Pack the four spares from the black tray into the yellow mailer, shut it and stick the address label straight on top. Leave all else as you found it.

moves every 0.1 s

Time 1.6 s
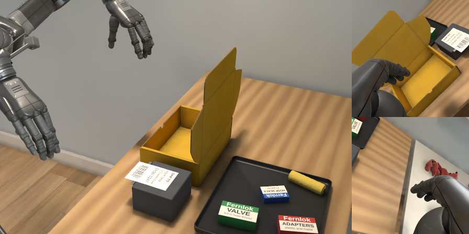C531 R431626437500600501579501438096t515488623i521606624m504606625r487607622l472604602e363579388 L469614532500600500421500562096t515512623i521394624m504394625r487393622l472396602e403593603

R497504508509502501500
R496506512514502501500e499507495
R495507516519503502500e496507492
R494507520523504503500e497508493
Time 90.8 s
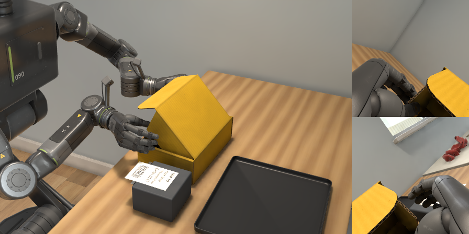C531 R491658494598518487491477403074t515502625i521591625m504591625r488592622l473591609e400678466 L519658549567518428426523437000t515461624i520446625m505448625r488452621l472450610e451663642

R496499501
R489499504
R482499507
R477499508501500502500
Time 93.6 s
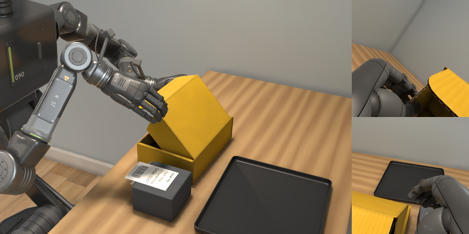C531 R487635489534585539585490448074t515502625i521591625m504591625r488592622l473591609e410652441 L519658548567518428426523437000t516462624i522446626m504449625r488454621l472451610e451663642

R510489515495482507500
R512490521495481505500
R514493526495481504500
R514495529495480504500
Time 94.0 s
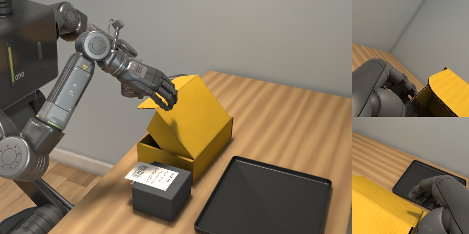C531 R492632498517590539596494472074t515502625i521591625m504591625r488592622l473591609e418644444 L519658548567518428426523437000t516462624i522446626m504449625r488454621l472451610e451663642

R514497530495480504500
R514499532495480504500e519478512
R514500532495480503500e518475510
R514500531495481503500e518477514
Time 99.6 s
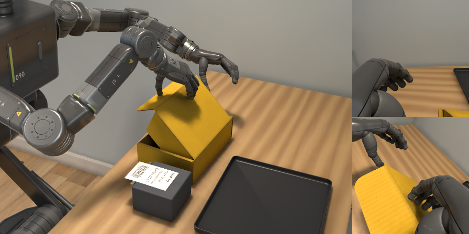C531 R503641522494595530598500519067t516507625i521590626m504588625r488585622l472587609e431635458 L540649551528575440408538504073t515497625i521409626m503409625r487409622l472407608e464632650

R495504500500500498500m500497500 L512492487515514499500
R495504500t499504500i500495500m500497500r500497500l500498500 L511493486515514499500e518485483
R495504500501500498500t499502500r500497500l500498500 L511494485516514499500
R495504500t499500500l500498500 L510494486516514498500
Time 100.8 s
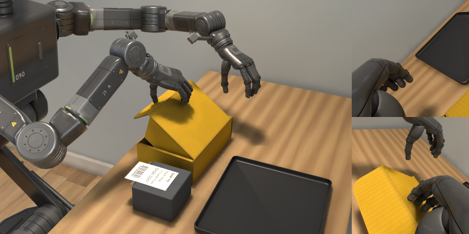C531 R499646522501595532598493518067t516507625i521588626m504588625r488583622l472584609e426642455 L550648535510598480433521571073t515497625i521409626m503409625r487409622l472407608e483621625

Rm500504500 L503502483503519494500
Rt499502500i500496500m500496500r500495500l500498500 L502503482502520494500
Rl500491501 L501505482502520494500
Ri500496500m500496500 L499506481502520494500
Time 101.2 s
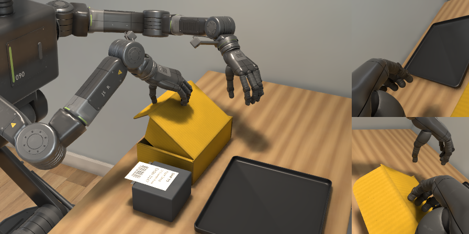C531 R499646522502595532598493517066t515506625i521588625m504587625r487582622l472584609e426643454 L552650528512597480457523587073t515497625i521409626m503409625r487409622l472407608e486622617

Rt500498500i500502500m500503500r500508500l500504500 L498506481502519494500
Rl500510499 L497507481502519494500
L496508481502520494500
L495509480502520494500
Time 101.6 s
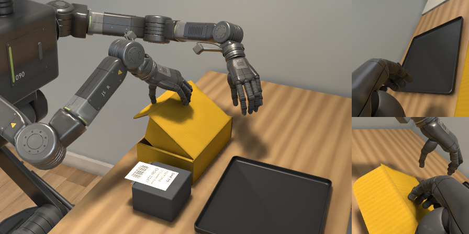C531 R499646522501595531598493518070t515504625i521590625m504590625r487591622l472593608e426643454 L551653521514597479483523596073t515497625i521409626m503409625r487409622l472407608e487625608

L495510480502520494500
L495509480502519494500
L495510480502520493500
L494509480502520493500
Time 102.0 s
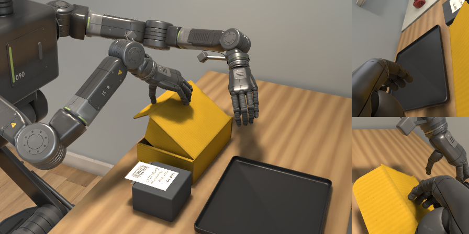C531 R499646522501595531598493518071t515504625i521590625m504590625r487591622l472593608e426643455 L550657513516596478511521597073t515497625i521409626m503409625r487409622l472407608e488626596

L494509481502520494500
L494509482502519494500
L494510482502519494500
L491514483502517495500
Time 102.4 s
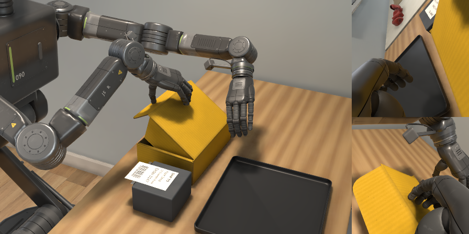C531 R499646522501595531598493518071t515504625i521590625m504590625r487591622l472593608e426643455 L548662506517596476537517591073t515497625i521409626m503409625r487409622l472407608e487623581

L487519483502513498500
L485523486503508501500
L485522489502503502500
L487516494502501502500
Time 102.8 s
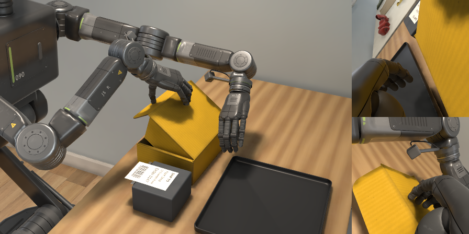C531 R499646522501595532598493518071t515504625i521590625m504590625r487591622l472593608e426643455 L543671500514596477546515588073t515497625i521409626m503409625r487409622l472407608e484622568

L493508499
L496500500
hold
hold
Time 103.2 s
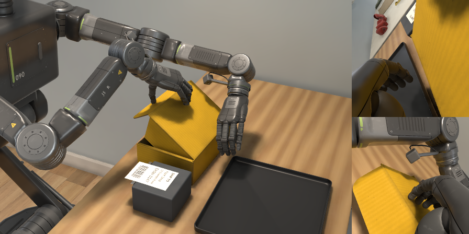C531 R499646522501595532598493518071t515504625i521590625m504590625r487591622l472593608e426643455 L542672500513597478546514588073t515497625i521409626m503409625r487409622l472407608e484624569

L494501504501499502500
L489503507502498503500
L487502509502499504500
L487499508502500504500e503504516
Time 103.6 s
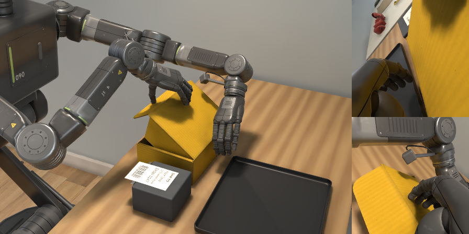C531 R499646522501595532598493518071t515504625i521590625m504590625r487591622l472593608e426643455 L539673502509597480544514589073t515497625i521409626m503409625r487409622l472407608e486628575

L489498505502500504500
R499500499501499499500 L491499504502500503500
R499502498501499496500 L493499503501500502500
R499505497502499492500t499504500i500495500m500495500r500490500l500491501 L495499502501500502500
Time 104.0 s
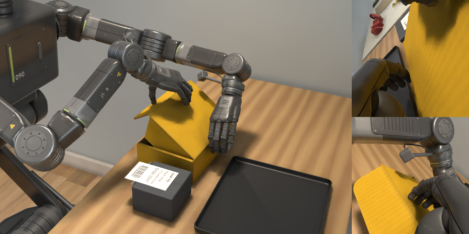C531 R499647522504594532598489518071t516504625i521590625m504590625r487590622l472592608e425644454 L536673504506598482544514589073t515497625i521409626m503409625r487409622l472407608e486628579

R500507497502499491500l500490501 L496498501
R500508497502499492500i500496500
R501508497501500494500
R502508497500500495500
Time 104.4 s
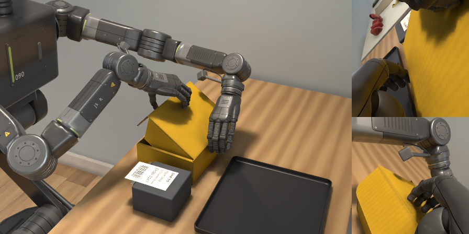C531 R500650521513593535596479519066t516505625i521586625m504586625r487581622l472583609e421649452 L535673504505598482543514589073t515497625i521409626m503409625r487409622l472407608e486628579

R503507497500500496500
R503506497
R503506497
R504506497500500499500
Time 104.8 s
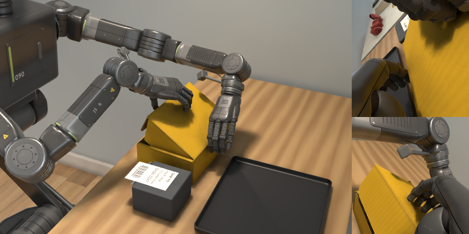C531 R501652520516592535595476519066t517505625i521586625m504586625r487581622l472583609e419651452 L535673504505598482544514589073t515497625i521409626m503409625r487409622l472407608e486628579

R504506497
R504506497
R502506498 Lt501500500
R500507499500500498500
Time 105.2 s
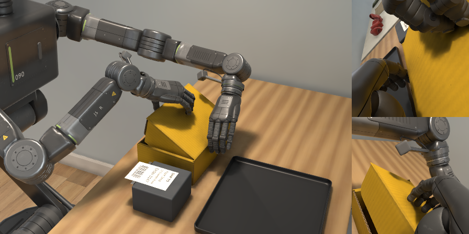C531 R503654519517592535595476519067t517504625i521586625m504586625r487581622l472583609e419652452 L535673504505598482544514589073t514497624i521409626m503409625r487409622l472407608e486628579

R498508500501500496500
R497509500501500495500
R497510500501500495500 Lt502500499
R496510500500500495500
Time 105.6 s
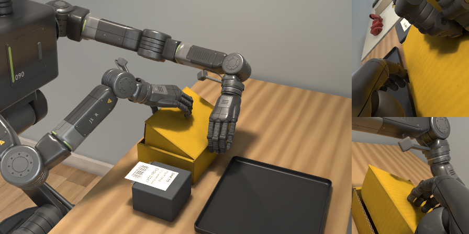C531 R502657520522590537594470518067t517504625i521586625m504586625r487581622l472583609e416656451 L535673504504598482544514589072t515497624i521410626m503409625r487409622l472407608e486628579

R496510500501500494500 Lt502500500i499500500
R495509501501500495500
R496508501500500498500
R497506501499500503500 Lt502501500
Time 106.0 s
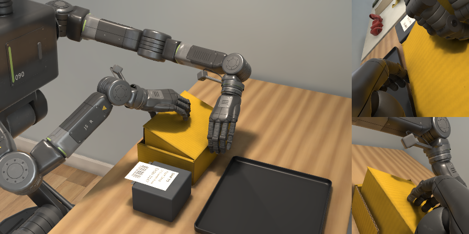C531 R501660520527589537592465518068t517504625i521586625m504587625r487582622l472583609e412660451 L535673504504598483544514589073t515497624i520409626m503409625r487409622l472407608e486628579

R497505501499500507500r500500499 Li501500500
R498505502498500510500
R498505502498500512500t498504500r501500500
R498504502498500514500
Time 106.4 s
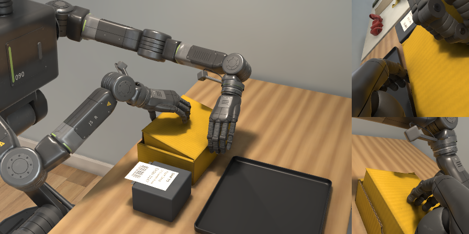C531 R500661520516592535595476518067t516505625i521585625m504588625r487584621l472583609e415657452 L535673504504598482544514589073t515498624i521410626m503409625r487409622l472407608e486628579

R499503502498500514500 Lt502500501
R499503502498500514500
R499503502498499513500r499500500
R499504502498499513500 Lt501499500
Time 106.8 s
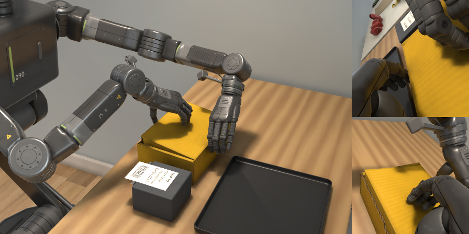C531 R500662521501595532598493519066t516506625i521585625m504587625r487586621l472583609e420652454 L536673504504598483544514589074t515498625i521410626m503409625r487409622l472407608e486628579

R499503502498499511500 Lt500496500i500502500m501501500
R499503501498500509500t499497500i500505500m500504500r500506500l500506500 Lt500490500i500505500m501503500
R498503501499500507500t500496500m500505500l501507500 L500499499500500499500t500484500i499508500m500504500
R498504501500500505500r501506500 L501499498499500498500t501489500i500504500m500502500
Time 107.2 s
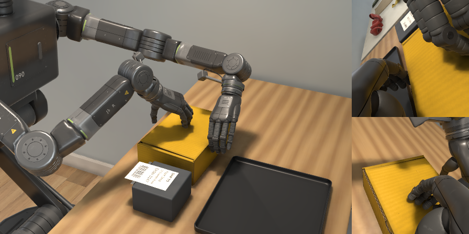C531 R499663521491595530598503519071t515504625i521590625m504590625r487589621l472589609e423649456 L536673504505598483544514589057t515486625i521416626m504413625r487409622l472407608e486628579

R499504501500500503500r501506500l501502500 L502498497t500498500i499500500
Rr500505501l500503499 L503497498499499498500t500513500i500493500m500497500
L502497499
Rr499504501 Lm500497500
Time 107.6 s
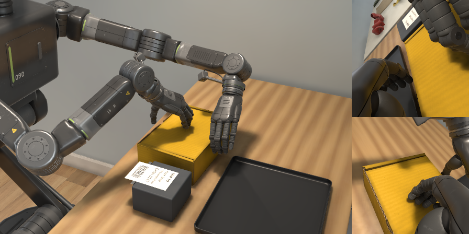C531 R499664521490595529598505519072t515503625i521590625m504591625r488591622l473592608e424649457 L537672503507598481543514589070t515495625i521410626m504410625r487409622l472407608e486628578

Rr499504500
hold
hold
R497489497t500504500i500495500m500494500r499496500l500495501e502492495 L505488499t500496500i500505500m500506500r500505500l501505501
R494478493499501499500t500510500i500489500m500489500r499490500l500489501 L510476499t500491500i500510500m500511500r500510500l501511501
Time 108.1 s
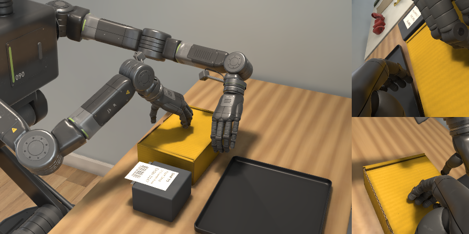C531 R499662521489595529598505519067t515505625i521587625m504587625r487590622l473589609e424648456 L539670503507598481543514589068t515495625i521412626m504412625r487411622l473411609e486627577

R489473487497505494500t500511500i500488500m500488500r500489500l500489501 L511463506t500490500i500511500m500512500r500511500l500511501
R483479482495509490500t500510500i500488500m500488500r500488500l500488500 L507460517t500491500i500511500m500512500r500511500l500512500
R478486478494511488500t500510500i500488500m500488500r500488500l500489500 L501465532502497501500t500491500i500512500m500512500r500512500l500512500
R477490477493512487500t500509500i500495500m500495500r500488500l500496500 L495474541504495503500t500491500i500512500m500511500r500512499l500510500
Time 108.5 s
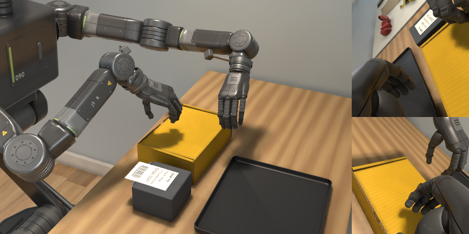C531 R493655513506597523599493507038t515518625i521572626m504572625r487574622l473574609e420647449 L541656511507598483541513590040t515483625i521427626m504428625r487426622l473427609e488619579

R477493476493512487500t500509500i500495500m500495500r500494500l500496500 L489486548506492504500t500490500i500506500m500505500r500506499l500505500e506506560
R478494475493512487500t500502499i500497499r500496500 L486491549506491505500t500499499m500501500r500504500l500502500e502505559
R477496474492512487500t499500500i500499500m500499500l500499500 L484497548507491505500t500494499i500505499m500503500l500501500e498505555
R477498474492512486500t500502500i500499500m500499500r500499500l500499500 L485497543506492505500t499496500i500502500m500502500e496503544
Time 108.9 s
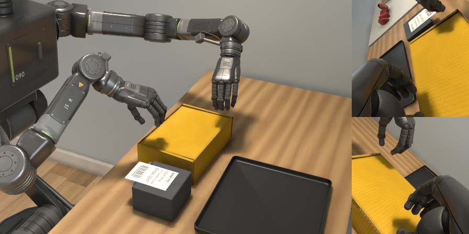C531 R486653502527596511596474492032t515523624i521569625m504569625r487569622l473572609e411650441 L536654530502600492530507595028t515476624i521434625m504433625r487432622l473430609e488622602

R477502473492512486500t500510498i500496499m500498499 L488497534505494504500t500495499i500503499m500501499
R477505472493513486500t500501500i500499500m500499500 L490497526504495503500t499500500i500499500m500499500
R476508472493513487500t500499500 L493499516t500499500
R476510472492513486500
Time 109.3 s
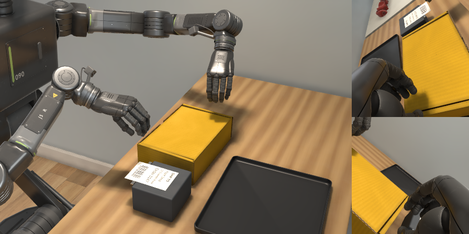C531 R478655491545589496587455480027t515526624i521568625m504568625r487569622l472571609e400655435 L533653540499600496524504597025t515474624i521434625m504433625r487432622l472430609e486622614

R476512473492512486500e465513489 Lt500499500
R477515473492512486500e464512491
R479516472493513486500e463512493 L499498499
R482517473493513487500
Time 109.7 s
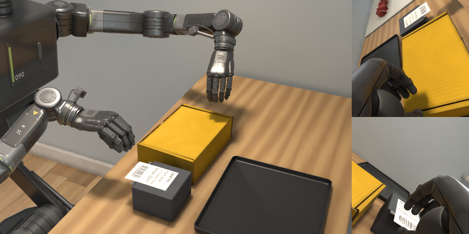C531 R470661480559578479572437471028t515525624i521568625m504568625r487569622l472571609e386660432 L533653540499600496524504597025t515473624i521434625m504433625r487432622l472430609e486622614

R490517476494510489500
R501515480495506493500
R505510487497503496500
hold
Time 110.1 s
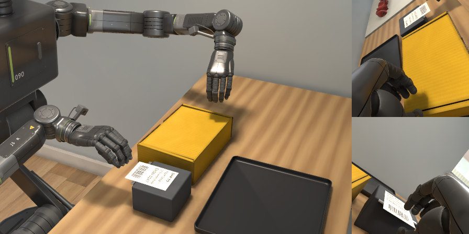C531 R470666472564571470564429470028t515525624i521568625m504568625r487569622l472571609e377662431 L533653540499600497524504597025t515473624i521434625m504433625r487432622l472430609e486622614

hold
hold
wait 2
R500498500
hold
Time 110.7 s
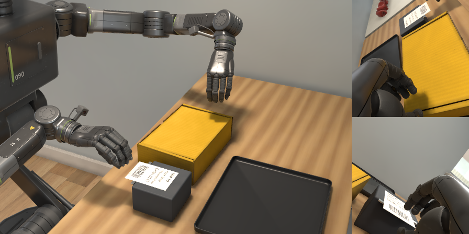C531 R470666472564571469564429470028t515525624i521568625m504568625r487569622l472571609e377662431 L533653540499600497524504597025t515473624i521434625m504433625r487432622l472430609e486622614

R500499501
hold
hold
hold
R504501496
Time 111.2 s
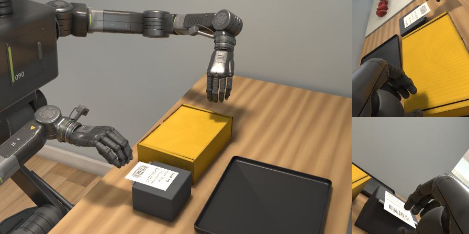C531 R470666473564571469564429470028t515525624i521568625m504568625r487569622l472571609e377662431 L533653540499600496524504597025t515473624i521434625m504433625r487432622l472430609e486622614

R510503493
R514505492
R514505493
R512504493e505496498
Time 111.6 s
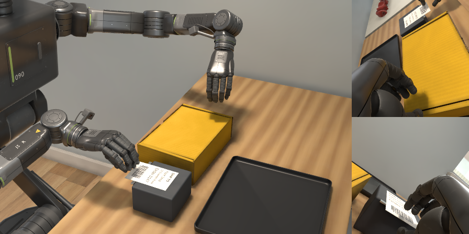C531 R475668470564571469564429470028t515525624i521568625m504568625r487569622l472571609e378662431 L533653540499600497524504597025t515473624i521434625m504433625r487432622l472430609e486622614

R509503494
R505502496
hold
hold
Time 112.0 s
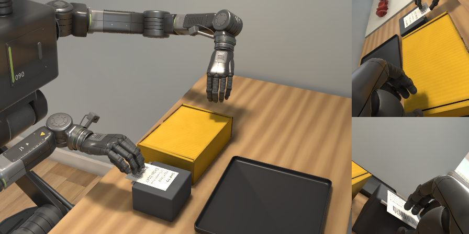C531 R478669468564571469564429470028t515525624i521568625m504568625r487569622l472571609e379661431 L533653540499600496524504597025t515473624i521434625m504433625r487432622l472430609e486622614

hold
Rt500504500i500495500m500495500r500494500l500495500
hold
Rt500504500i500495500m500495500r500494500l500495500
Rt500504500i500495500m500495500r500494500l500495500
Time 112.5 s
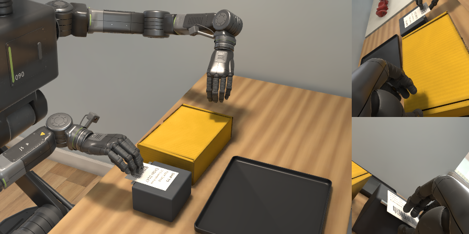C531 R478669468564571469564429470018t515529624i521563625m504563625r487562622l472566609e379661431 L533653540499600496524504597025t515473624i521434625m504433625r487432622l472430609e486622614

Rt500504500i500495500m500495500r500494500l500495500
Rt500504500i500495500m500495500r500494500l500494500
Rt500504500i500495500m500495500r500494500l500494500
Rt500504500i500495500m500495500r500494500l500494500
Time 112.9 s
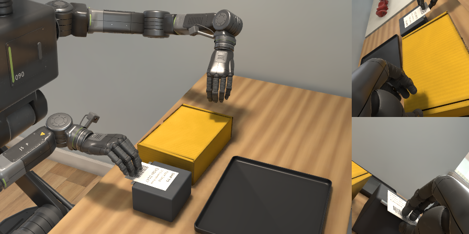C531 R478669468564571469564429470008t515534624i521557626m504557626r487555622l472558609e379661431 L533653540499600496524504597025t515473624i521434625m504433625r487432622l472430609e486622614

Rt499504500i500495500m500494500l500494500
Rt500501500i500495500m500498499r500497499l500495500
Rt500506498i500497498m500497498r500498499
Rt501512496i500495497m501496497
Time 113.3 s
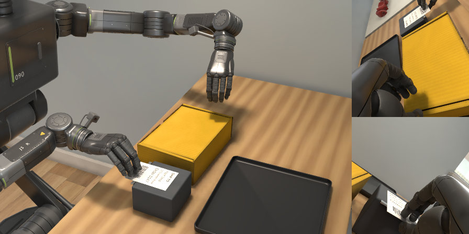C531 R478669468564571469564429470005t515534625i521554626m504556626r487551621l472553610e379661431 L533653540499600496524504597025t515473624i521434625m504433625r487432622l472430609e486622614

Rt501516495i499494497
Rt501514495r501498499
Ri499494498m500495498l501499500
Rt501512496i500493497r501497499
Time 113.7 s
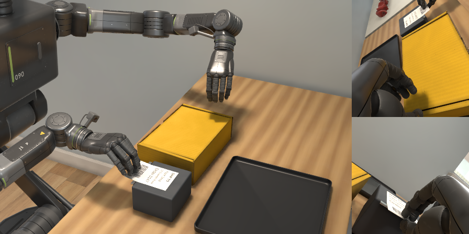C531 R478668469564570469564429470002t515537624i521553625m504556625r487552621l472552610e379661431 L533653540499600496524504597025t515473624i521434625m504433625r487432622l472430609e487622614

hold
Rl500499500
hold
hold
R500499499
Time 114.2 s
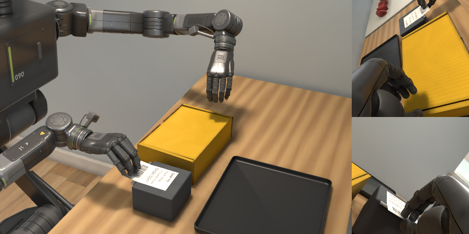C531 R478668469564570469564429470002t515537624i521553625m504555625r488551622l473551610e379661431 L533653540499600496524504597025t515473624i521434625m504433625r487432622l472430609e487622614

R501495499
R503491498
R504487497i499494498m500497499r501496498
R505484497
